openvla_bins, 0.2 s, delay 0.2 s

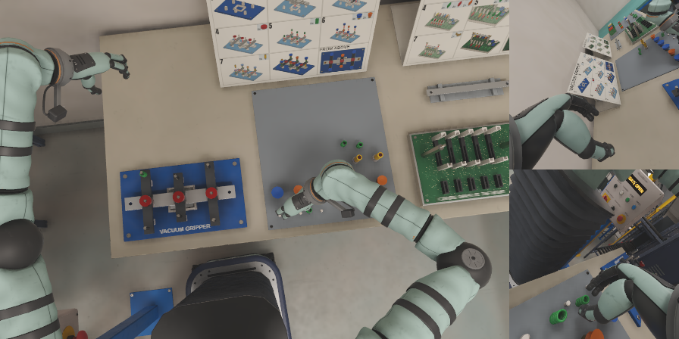R 100 103 1005, 0 17 99, -91 40 -7, 25, tips 13 20 104, 20 58 106, 6 58 105. L -295 -181 789, 0 17 99, -79 61 -10, 50, tips 13 -8 105, 20 -71 106, 5 -71 106. Base. Camera 1042, 0 -17 -99

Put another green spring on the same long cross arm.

128 128 129 128 129 128 80 128 128 128 128 128 128 128 128 128 128 128 128 128 128 128 158 128 128 128 128 128 128 128 128 128 128 128 128
